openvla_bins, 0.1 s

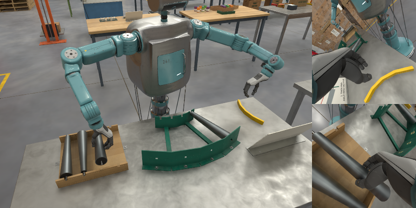R -278 203 1045, -43 82 39, 85 22 48, 37, tips 15 21 124, 21 72 125, 4 74 126. L 570 -61 1290, 2 82 57, 96 -18 23, 26, tips 15 -27 124, 21 -67 125, 4 -67 125. Base. Camera 837, -2 -82 -57

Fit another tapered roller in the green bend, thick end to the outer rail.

138 116 123 129 129 125 59 128 128 128 128 128 128 128 128 128 128 128 128 128 128 128 69 128 128 128 128 128 128 128 128 128 128 128 128
